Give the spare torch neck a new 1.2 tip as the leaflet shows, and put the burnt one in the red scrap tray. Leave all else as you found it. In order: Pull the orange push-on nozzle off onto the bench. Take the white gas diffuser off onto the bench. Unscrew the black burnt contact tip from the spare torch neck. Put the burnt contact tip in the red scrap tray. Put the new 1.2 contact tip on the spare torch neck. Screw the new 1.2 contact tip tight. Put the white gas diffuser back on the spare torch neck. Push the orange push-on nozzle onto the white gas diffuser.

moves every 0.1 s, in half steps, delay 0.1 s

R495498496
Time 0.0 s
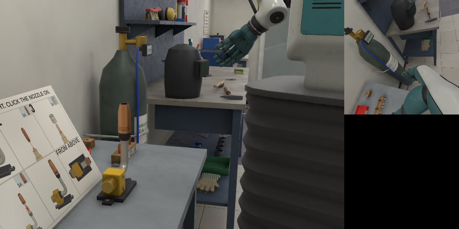C513 R538524579418555485510540591096t515488623i521606624m504606625r487607622l472604602e650483580

B500499502
B498498507
B497495514
B495493522
B494490529
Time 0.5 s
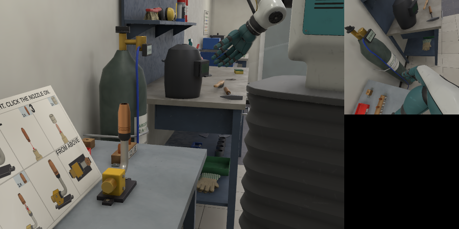C513 R535524578418555482507540592096t515488623i521606624m504606625r487607622l472604602e648482583

B492488536
B491485543
B490483550
B489480557
B487479561
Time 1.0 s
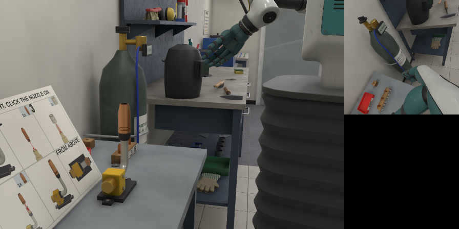C513 R527524572422555469492540591096t515488623i521606624m504606625r487607622l472604602e637482596

B486477567
B486475572
B485474575
B484473579
B484471583
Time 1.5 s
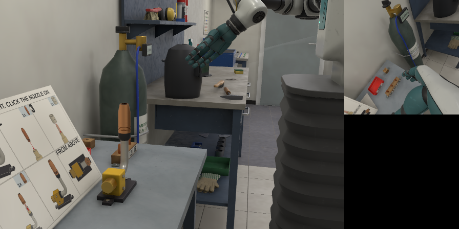C513 R516524561433555450469540586096t515488623i521606624m504606625r487607622l472604602e616482612

B484470585
B483470587
B483470588
B483469589
B483469588
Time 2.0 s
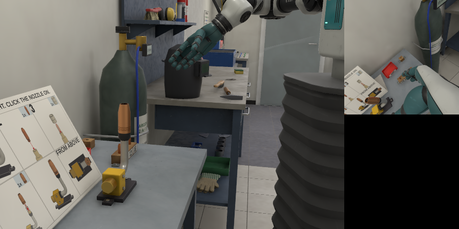C513 R506524544452555432443540572096t515488623i521606624m504606625r487607622l472604602e586482624

B483470586
B483470586
B484471583
B484472581
B485473578
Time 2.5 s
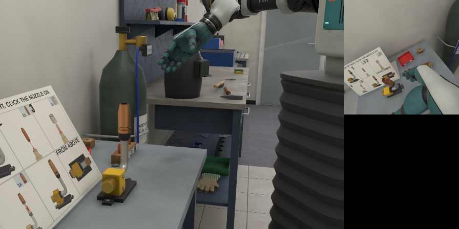C513 R503524526474555420424540552096t515488623i521606624m504606625r487607622l472604602e554482626

B485475574
B486476569
B487478564
B488480558
B489482552
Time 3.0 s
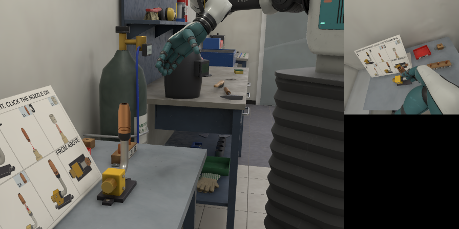C513 R504524511495555416414540532096t515488623i521606624m504606625r487607622l472604602e530483620

B491484547
B492486541
B493489534
B494491526
B496494518
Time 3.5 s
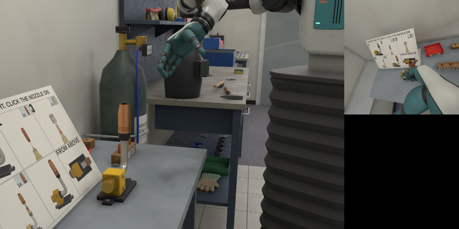C513 R506524503506555417410540519096t515488623i521606624m504606625r487607622l472604602e516483614

B498496511
hold
hold
R500498493
hold
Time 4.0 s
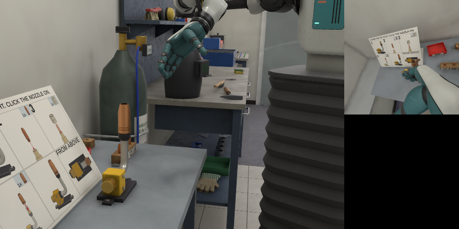C513 R506524501508555417410540518096t515488623i521606624m504606625r487607622l472604602e514483613

hold
hold
Rm500497500
Ri498500500m500480498r500487501l500497502
Ri496500500m501453483r500460494l502476507
Ri495500500m502444459r502439468l506444494
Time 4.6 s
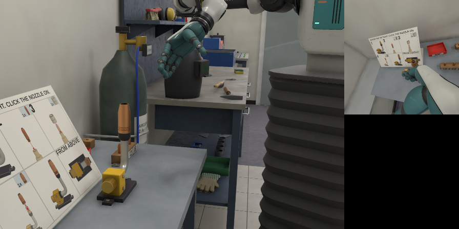C513 R506524501508555417410540518096t515488623i520606624m504594625r487599622l472602603e514482613

Rm502460454r503448451l507439465
Ri498500500m501484467r502475452l504461454
Rm501497486r501495473l502490464
Rl500500488
Rl501500498
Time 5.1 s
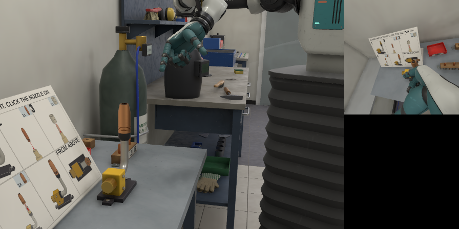C513 R506524501508555417410540518072t515488623i516605624m506544575r490540567l478538563e514482613

R505498494l501500498
R507498490496500495500l500501497
R514498488491502488500l500501497
R520498483486504479500
R530498477482506471500
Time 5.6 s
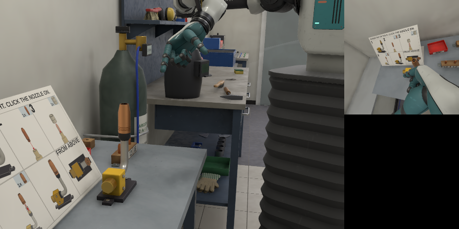C513 R508524500510551414412545517072t515488623i516605624m506544575r490540566l478539560e514483613

R536496472476508462500
R542492467470510453500
R545486464468512443500
R546480462465516436500
R545472464461518428500
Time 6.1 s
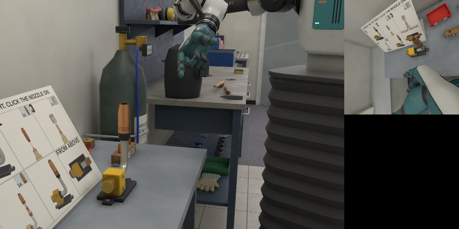C513 R518521493517522404439579508072t515488623i516605624m506544575r490540566l479539560e516493613

R543464462458520419500
R536458465457522410500
R530450467456524402500
R517446470456524395500
R504444475456524389500
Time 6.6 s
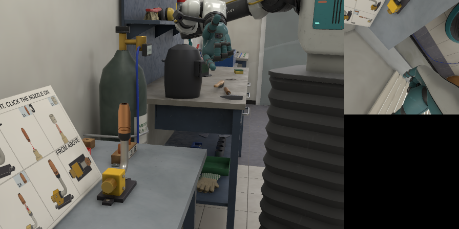C513 R525509485495478402512597478072t515488623i516606624m506544575r490540566l479539560e519505612

R490442483453526382500
R474446491454526378500
R460452497452524374500
R446462505450524373500
R435474514450524373500
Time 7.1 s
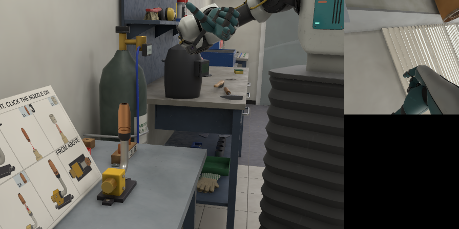C513 R517496484444475421575524439072t515488623i516606624m506544575r490540566l479539560e526518612

R426488519449522372500
R419504524445522374500e551568488
R417522530442524377500e551562488
R417538538443526380500e552556491
R419554542444528385500e553552490
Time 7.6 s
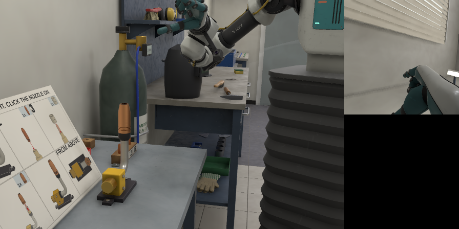C513 R495499492426521436528423442072t515488623i516606624m506544575r490540566l479539560e537532610

R426568545443530392500
R435580546443532400500
R446592549445534404500
R456596549449536412500
R468596546454536421500
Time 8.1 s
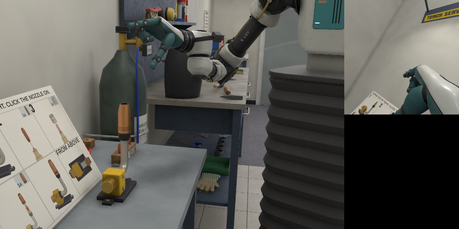C513 R478521505445551434438422492072t515488623i516606624m506544575r490540566l479539560e550542608

R479594542458536429500
R488590539465534436500
R495586536469532444500
R500576533473530452500
R505566526478526459500
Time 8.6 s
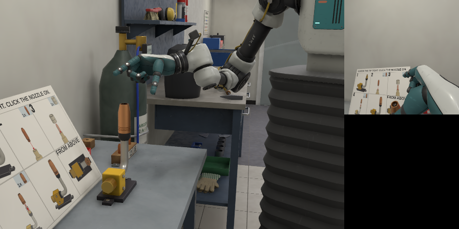C513 R474545516456556430410473535072t515488623i516606624m506544575r490540566l479539560e560547606

R507552520484520468500
R508540513488516476500
R507526508493512482500
R505512504497506490500
R503502500500502497500
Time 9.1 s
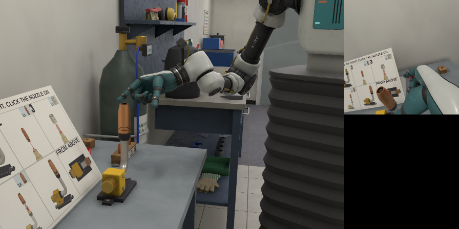C513 R476556520459557429414500550072t515488623i516606624m506544575r490540566l479539560e563549605

hold
hold
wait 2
R501496496
R502496494
hold
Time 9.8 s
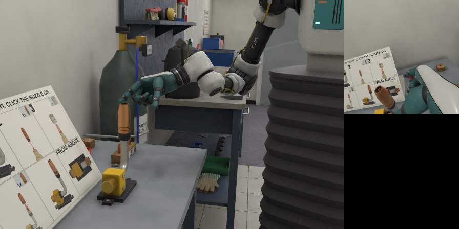C513 R476556521459557429414500551072t515488623i516606624m506544575r490540566l479539560e563549604

hold
R499500494t500501500i500499500
R490514477t500512501i500489501
R480528460t500511501
R479530454t500515501i500485501
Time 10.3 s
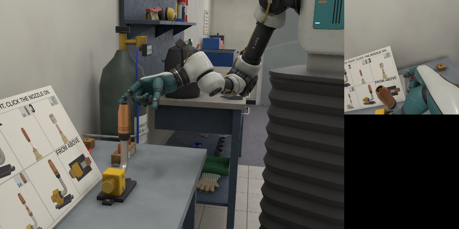C513 R475559518459557429414500550062t515494624i516599625m506544575r490540566l479539560e565553597

R484522465t500513500i500486500
R490514477t500513500i500486500
R494510485t500503500i500499500
R494506488t500514499i500488499m500500498r500500499l500500499
R494506488t500504500i500496500m500500499r500500499l501500500
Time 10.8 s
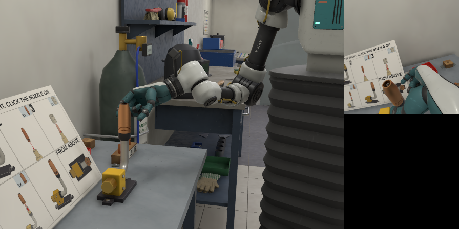C513 R471564511459557429414500551039t515510624i516583625m506544575r490540566l479539560e566557588

R495506486r500501500
R495506486t500507499i500492499r500501500
R495508486t499500500i500501500m500500501r500500501
R495506486t500499500
hold
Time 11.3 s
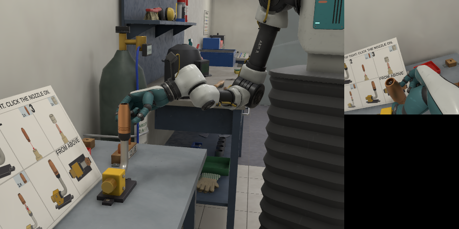C513 R469566508459557429414500551025t515519624i515574625m506544574r490540566l479539560e566558583

R501498496
hold
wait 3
R502498501
hold
hold
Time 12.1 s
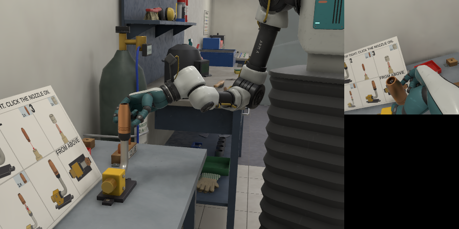C513 R469567508459557429414500551030t515516624i516578625m506544575r490540566l479539560e566558583

hold
Rt500505500i500496500
hold
Rt500505500
Rt500504500i500496500
Rt500504500
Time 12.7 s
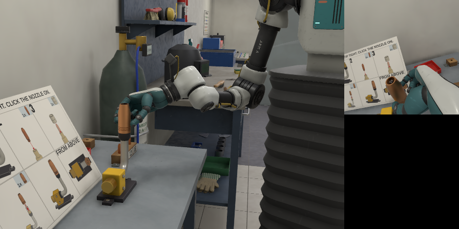C513 R469567508459557429414500551023t515520624i516574625m506544574r490540566l479539560e566558583

Ri500496500
Rt500503500i500497500
Rt500504500i500497500
Rt500499500i500496500
Rt501516496i501485496m500500498r500500498l500500499
Rt503533488i504469488m500500497r500500497l500500497
Rt506546477i508458477m500500497
R502496497t506545478i508459478m500500497r500500497l501500497
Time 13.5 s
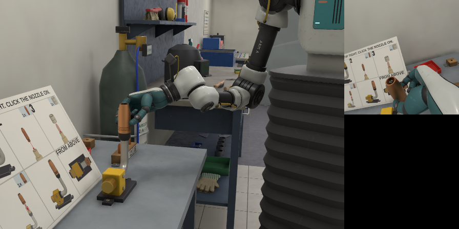C513 R469567508459557429414500551015t515525624i515567625m507544572r490540564l479539558e566558584

Rt506545477i509458477m500500497r500500497l501501497
Rt504539483i507463483m500500497
Rt504537484i506464484m500500497r500500497l500500498
Rt504536485i506465485m500500497r500500497l500500498
Rt504537484i506464484m500500497l500500498
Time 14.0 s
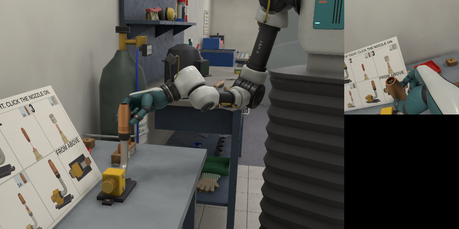C513 R469567508459557429414500551014t515526624i516568625m507544567r490540560l479540554e567558583

Rt505541481i507461481m500500497r500501497l500501498
Rt505545478i507457477m500500497
Rl500501499
Rm500501498r499501499l500501499
Rt506544478
hold
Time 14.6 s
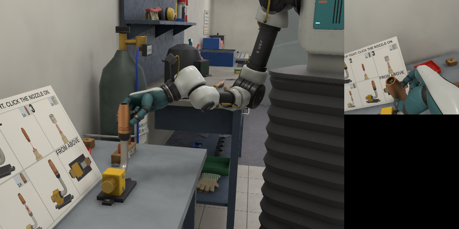C513 R469567508459557429414500551014t515527624i515568625m507545563r490542556l478542551e567558583

Rr500502499
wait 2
Rt503524492i504476492
Rt500501500i500499500r500499500
Rt500498500i500502500
Rt500497500i500504500
Rt500489499i500510500m500499503r500499502l500499501
Rt501488500i500512500m500499507r500498506l501497503
Rt501492500i500506500m500499508r500500505l500498505
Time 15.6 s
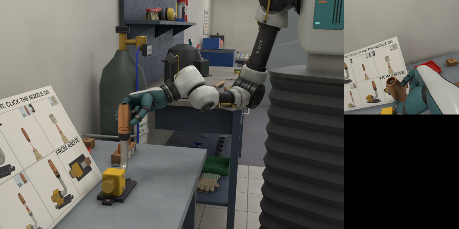C513 R469566507459557429414500551026t515519624i515576625m507544564r490541557l478541552e566558583

Rt500499500i500499500m500499507r500499503l500499503
Rt500502500i500497500m500500505r500500502l500500502
Rr500500502l501500502
Rr500500502
Rr500500502
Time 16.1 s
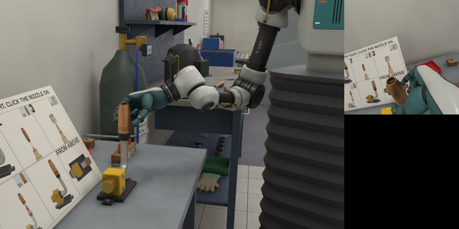C513 R469567507459557429414500551030t515516624i515578625m507544574r490540564l479539557e566558583

Rr500500502l500500502
Rr500500502
R499498494m499500501r500500502l500500502
hold
hold
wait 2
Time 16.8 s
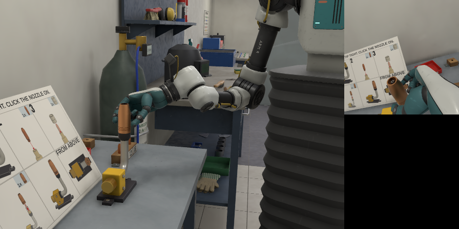C513 R469567507459557429414500551030t515516624i515578625m506544574r490540566l479539559e566558583

Rt500505500i500495500
hold
hold
Rt500504500i500496500
Ri500496500
R501496498t500503500i500496500
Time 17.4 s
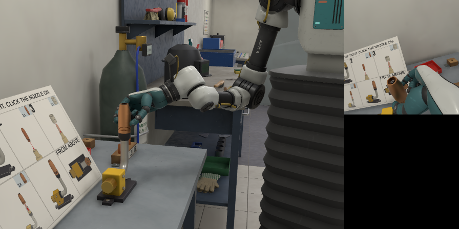C513 R469567507459557429414500551022t515521624i515573625m506544574r490540566l479539559e566558583

Rt500503500i500496500
Rt500503500i500496500
Rt500504500i500495500
Rt501516496i502484495m500500499r500500499l500500499
Rt503533488i505468487m501500497r500500497l500500497
Rt506545478i508457476l501500497
Ri508458477m500500497r500500497
Rt506545477i509457476m500500497r500500497l501501498
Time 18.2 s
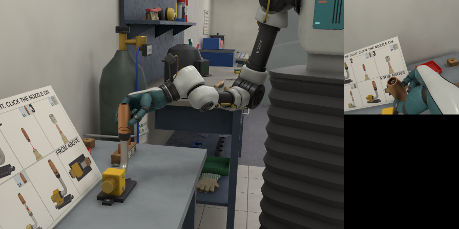C513 R469566507459557429414500550015t515526624i515567625m507544572r490540563l479539557e566558582

Rt506544478m500500497l501501498
Ri508456476m500500497r500500497l500500498
Rm500500497r500500497l500500498
hold
Rm500500497r500501497l500501498
hold
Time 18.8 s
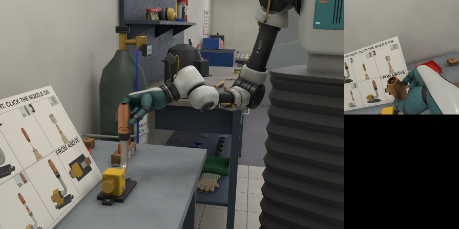C513 R469567507459557429414500550014t515527624i515568625m507544565r491541557l479541552e566558583

hold
Rm500501498r499501499l500501499
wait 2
R501492498r500501499
R504486498
R504482498
R503476500
R503472500
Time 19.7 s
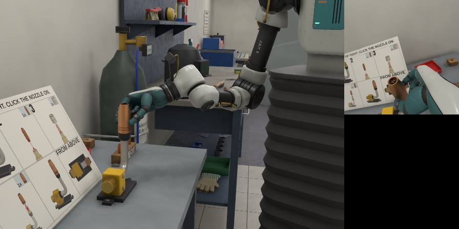C513 R469566507459558429414501551014t513527624i515569625m507545563r490543556l478541551e566558582

R503468500
R503468500
R504474501
R503490502
R500494500
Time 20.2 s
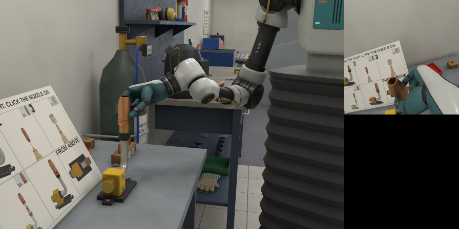C513 R469561507459557429414500551014t513528624i515569625m507545563r490543556l478541551e565558582

hold
hold
R504478498498500499500t508540481i508457479
R502456497497500498500t507533486i506463484
R501436498t506529489i505467487
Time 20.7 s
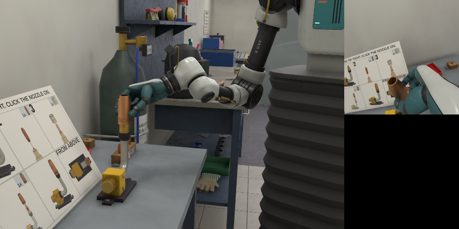C513 R469558507459557429414501551014t514528624i515569625m507545563r490543556l478541551e563557582

R503430500498500499500t504526491i504471490
R513438502t503524492i503473491
R529456504t503523493i504475492
R548492509t502522493i504477493
R562524511500498500500i504478493
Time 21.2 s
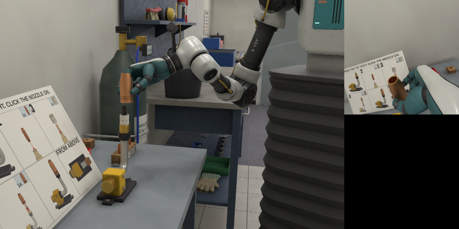C513 R472545507459556428414502551016t517526624i515568625m507545563r490543556l478541551e562557582

R564558511t501522493i503479493
R560584510t501521494
R550602510500498500500t501520494
R543604510
R534608511500496500500i503480494
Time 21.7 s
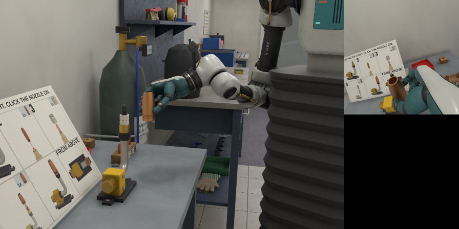C513 R487564510460557428413502549016t516525624i515568625m507545563r490543556l478541551e585558587

R528610509
R521610508500496500500
R517606508
R511590506
R505570504500498500500
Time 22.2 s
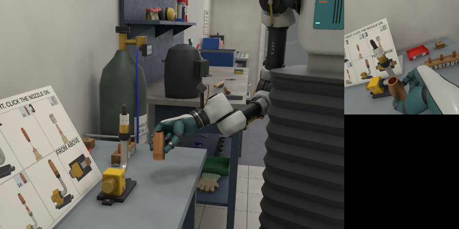C513 R493592513462557427412502547016t516525624i516568625m507545563r490543556l478541551e590557591

R502548501
R501534498
R501520498
R501512498
hold
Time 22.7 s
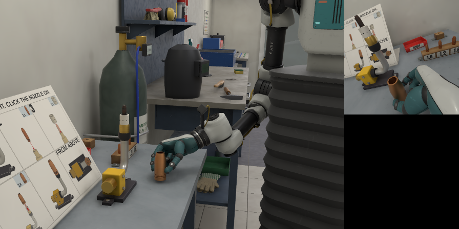C513 R493603513463556426412502547016t516525624i516568625m507545563r490543556l478541551e588557591

hold
hold
hold
Rt501519495
R500498497
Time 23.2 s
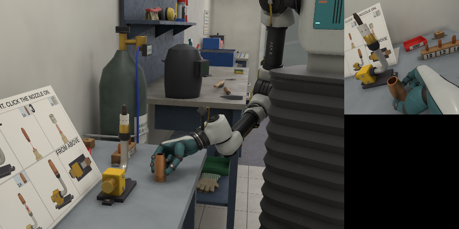C513 R493604513463556426412502547016t516525624i516568625m507545563r490543556l478541551e588557590

hold
Rt501520494
Ri502481494
hold
Rt502516496i502485496
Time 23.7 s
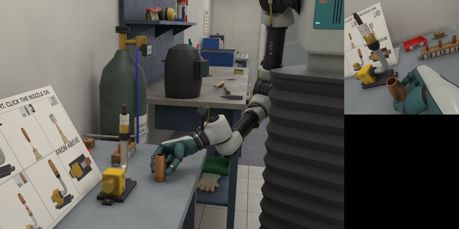C513 R493604513463556426412502547016t515525624i515567625m507545563r490543556l478541551e587557590

Rt501505499i501495499
Rt500499500i501501500
Rt500497500i500503500
Rt500495500i500505500
Rt500494500i500507500m500499505r500500503l500499502
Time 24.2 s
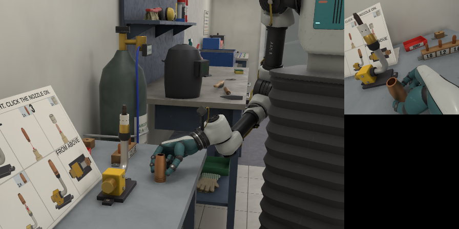C513 R493604513463556426412502547020t515522624i515570625m507545563r490543556l478541551e587557590

Ri500505500m500498507r500499504l500498505
Rt500498500m500498508r500498507l500499504
Rm500500506r500499504
Rm500501504r500500503l501500502
Rr500500502l500500502
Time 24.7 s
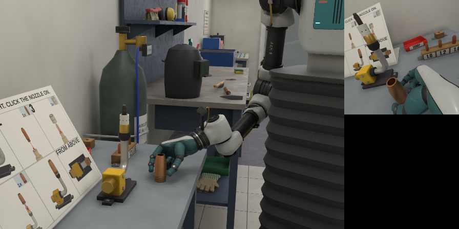C513 R493604513463556426412502547027t514517624i515576625m507543572r490541562l478540556e587557590

Rr500500502l500500502
R502496501m500500501r500500502l500500502
R508486513r500500502
R514474528
R518462536r500499501
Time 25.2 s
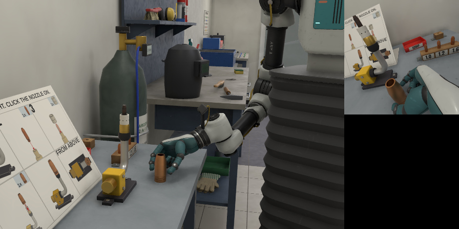C513 R495602516463557426411502546027t515517624i515576625m506544574r490541566l478540559e589556594

R516452532502502501500l501499501
R505436524503502500500
R489422512504502498500
R463418492506502499500
R442422477506502499500
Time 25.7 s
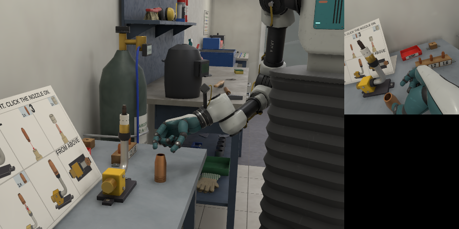C513 R493585522462559428412502548027t515517624i515576625m506544574r490540566l479539560e589553601

R431422468506504499500
R430418470507504498500
R440412480507504498500
R451406486506502499500
R464424485506502499500
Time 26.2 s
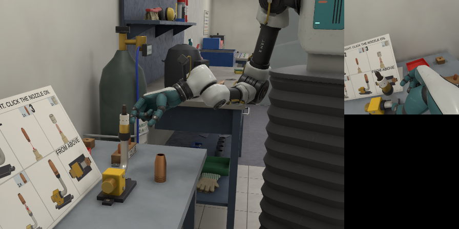C513 R477564516462562432413501550027t515517624i515576625m506544574r490540566l479539560e569555595

R471450478
R474482468503502500500
R478506463
R482520464
R486522472
